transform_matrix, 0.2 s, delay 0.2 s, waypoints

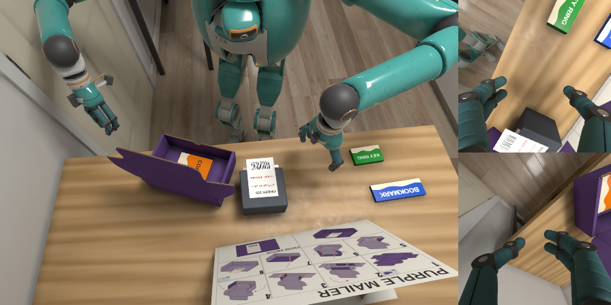R 521 -287 122, 25 13 -96, 27 94 20, 30, tips 0 -24 145, 12 23 146, -12 23 146. L 427 321 100, -6 4 -100, 67 74 -1, 92, tips 0 56 145, 12 -53 147, -12 -53 147. Base. Camera 809 241 789, -40 -20 -89, -30 95 -8
right matrix: -0.929 0.271 0.252 0.521 0.309 0.942 0.128 -0.287 -0.202 0.197 -0.959 0.122; gripper: 0.030; thumb: 0.000 -0.024 0.145; index: 0.012 0.023 0.146; middle: -0.012 0.023 0.146
left matrix: -0.739 0.671 -0.061 0.427 0.670 0.741 0.037 0.321 0.070 -0.013 -0.997 0.100; gripper: 0.092; thumb: 0.000 0.056 0.145; index: 0.012 -0.053 0.147; middle: -0.012 -0.053 0.147
base: 0.000 0.000 0.000

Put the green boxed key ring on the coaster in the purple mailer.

right matrix: -0.927 0.271 0.259 0.521 0.309 0.944 0.118 -0.287 -0.212 0.190 -0.959 0.121; thumb: 0.000 -0.024 0.146; index: 0.012 0.024 0.146; middle: -0.012 0.024 0.146
left matrix: -0.638 0.768 -0.044 0.401 0.768 0.640 0.028 0.381 0.050 -0.016 -0.999 0.082; gripper: 0.086; thumb: 0.000 0.054 0.145; index: 0.012 -0.049 0.147; middle: -0.012 -0.048 0.147
